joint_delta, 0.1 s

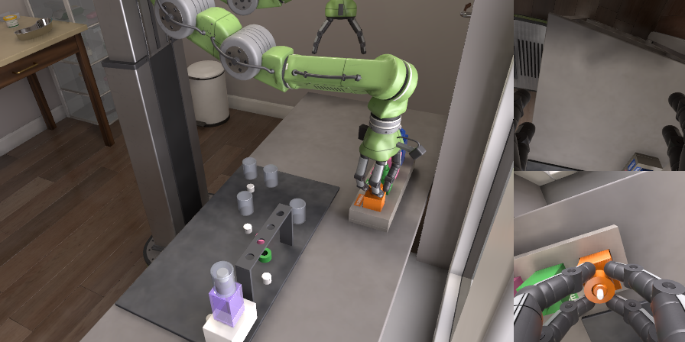R joints 10 30 22 43 141 117 -114, 619 -291 845, 0 0 -100, -41 -91 1, 7, tips 18 -11 147, 18 13 147, -18 14 147, -18 -12 147. L joints 13 -34 81 68 127 152 -62, 427 233 945, 3 -17 -99, 99 17 0, 126, tips 18 74 147, 18 -74 147, -18 -74 147, -18 74 147. Torso joints 743. Base. Camera 662 -1070 1453, -31 74 -59, 94 34 -6

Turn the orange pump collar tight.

R500498502501499501495493t500506497i500492497m500491496r500509495 B500500500
